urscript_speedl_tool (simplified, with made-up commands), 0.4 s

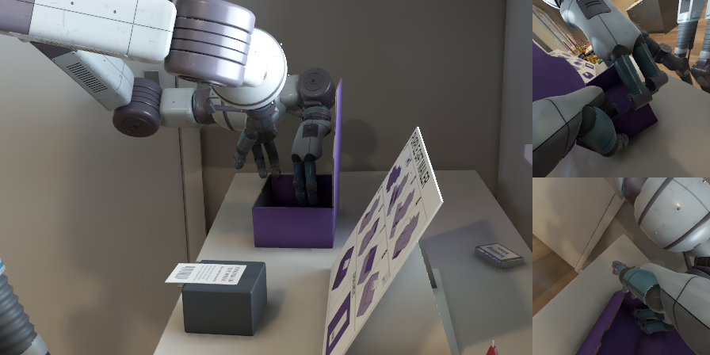R -12 458 1583, 18 97 -18, 5 18 98, 0, tips 83 117 98, 33 100 130, 5 103 134. L 72 506 1633, 0 100 -3, 15 3 99, 5, tips 21 -45 152, 30 -71 155, 5 -71 156. Base. Camera 543, -1 27 96, 100 4 0

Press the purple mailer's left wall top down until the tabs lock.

right: speedl(in_tool([0.006, -0.001, 0.029, 0.09, 0.00, -0.02]), a=5)
right: rq_move(255)
right: set_thumb([0.000, 0.000, 0.000])
right: set_index([0.000, 0.000, 0.000])
right: set_middle([0.005, 0.003, 0.008])
left: speedl(in_tool([0.000, 0.000, 0.000, 0.00, 0.00, 0.00]), a=5)
left: rq_move(255)
left: set_thumb([0.000, 0.000, 0.000])
left: set_index([0.000, 0.000, 0.000])
left: set_middle([0.000, 0.000, 0.000])
set_base([0.000, 0.000, 0.000])
